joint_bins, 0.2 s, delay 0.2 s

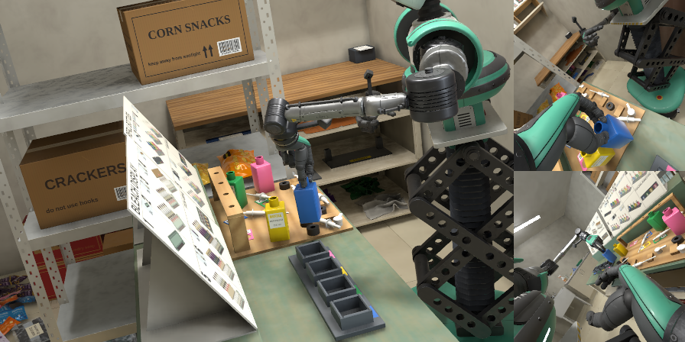R joints -27 12 -2 139 95 -79 15, 197 -5 183, -59 80 -1, 80 59 -1, 51, tips 15 14 124, 24 80 126, 6 80 125, -10 40 66, -21 39 60. L joints 101 86 -97 99 126 -84 -86, 394 367 161, 0 1 -100, 10 99 1, 16, tips 15 -30 124, 24 -58 125, 6 -63 126, -10 -42 56, -22 -41 51. Torso joints 254. Base. Camera 183 1730 707, 22 -91 -34, -97 -17 -17

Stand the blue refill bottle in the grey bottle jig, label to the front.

128 128 128 128 128 128 128 135 128 128 128 128 128 128 128 128 128 128 128 128 128 128 128 144 156 119 140 111 148 173 2 128 128 128 128 128 128 128 128 128 128 128 128 128 128 128 127 128 128 128
